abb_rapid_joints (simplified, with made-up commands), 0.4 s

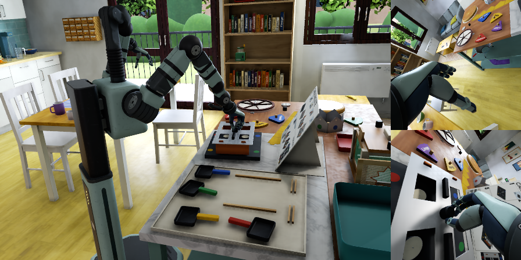R joints 143 10 5 114 4 8 -14, 533 -203 949, 0 0 -100, 99 13 0, 15, tips 13 24 104, 20 55 105, 4 48 103, -9 36 47. L joints 160 -7 -86 110 -78 -31 -15, 345 421 1201, 0 0 -100, -100 0 0, 81, tips 13 10 103, 18 -89 104, 3 -89 105, -11 -90 102. Torso joints 719. Base. Camera -368 -1379 1518, 46 81 -36, 86 -51 -5
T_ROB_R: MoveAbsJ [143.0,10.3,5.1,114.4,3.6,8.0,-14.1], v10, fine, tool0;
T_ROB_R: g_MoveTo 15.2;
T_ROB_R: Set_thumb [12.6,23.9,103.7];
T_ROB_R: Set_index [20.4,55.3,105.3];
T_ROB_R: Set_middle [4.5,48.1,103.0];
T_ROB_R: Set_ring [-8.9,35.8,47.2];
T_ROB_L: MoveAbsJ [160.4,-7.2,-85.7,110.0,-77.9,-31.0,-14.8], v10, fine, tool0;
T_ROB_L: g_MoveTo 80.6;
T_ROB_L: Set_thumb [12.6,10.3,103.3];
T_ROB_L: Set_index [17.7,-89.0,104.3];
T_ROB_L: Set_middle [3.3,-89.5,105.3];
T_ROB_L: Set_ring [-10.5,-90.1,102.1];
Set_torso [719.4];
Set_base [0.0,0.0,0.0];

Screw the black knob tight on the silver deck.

T_ROB_R: MoveAbsJ [143.1,10.1,5.5,114.3,3.5,7.6,-13.8], v20, fine, tool0;
T_ROB_R: g_MoveTo 17.0;
T_ROB_R: Set_thumb [12.5,22.7,103.7];
T_ROB_R: Set_index [20.3,56.3,105.2];
T_ROB_R: Set_middle [4.5,48.9,102.7];
T_ROB_R: Set_ring [-8.9,35.8,47.1];
T_ROB_L: MoveAbsJ [160.4,-7.1,-85.7,109.9,-77.9,-31.0,-14.9], v10, fine, tool0;
Set_base [0.0,0.1,0.0];
